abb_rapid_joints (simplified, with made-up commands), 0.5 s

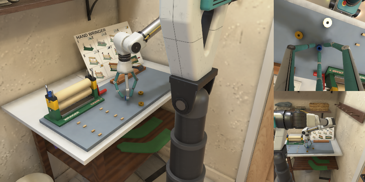R joints 70 49 -109 114 61 -66 -4, 459 -202 38, 0 0 -100, 22 98 0, 34, tips 0 -24 199, 20 12 199, -20 12 199. Torso joints 509. Base. Camera -306 624 706, 56 -67 -49, -77 -63 -3
MoveAbsJ [69.7,49.2,-109.2,113.9,60.9,-65.6,-3.7], v10, fine, tool0;
g_MoveTo 34.2;
Set_thumb [0.0,-23.8,199.0];
Set_index [20.2,11.9,199.1];
Set_middle [-20.2,11.5,199.3];
Set_torso [508.5];
Set_base [0.0,0.0,0.0];

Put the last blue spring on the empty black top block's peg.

MoveAbsJ [69.6,49.3,-109.3,114.0,60.7,-65.6,-3.6], v10, fine, tool0;
g_MoveTo 17.4;
Set_thumb [0.0,-17.9,199.1];
Set_index [15.2,8.4,199.1];
Set_middle [-13.7,8.3,199.4];
Set_base [-0.1,0.1,0.0];
